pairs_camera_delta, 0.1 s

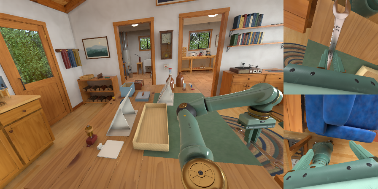R 635 371 -95, 7 93 36, 22 33 -92, 110. L 476 196 517, 8 93 35, -100 8 4, 16. Base. Camera 630, -8 -93 -36

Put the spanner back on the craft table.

R: position x=+0 y=+0 z=-1 rotation rx=+0.1 ry=+0.0 rz=+0.0 grip=+1 | L: position x=+0 y=-1 z=-1 grip=-16 | base forward=+16 left=-3 turn_left=+0.2
